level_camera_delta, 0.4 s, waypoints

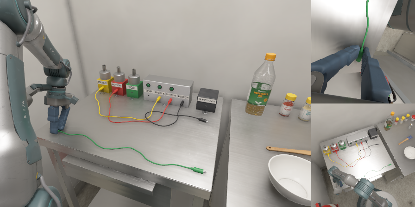R -401 470 593, -12 92 -37, -32 -38 -87, 11. Base. Camera 481, 0 50 86, 100 0 0

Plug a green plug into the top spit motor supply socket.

R505492504499500500489 B500500500
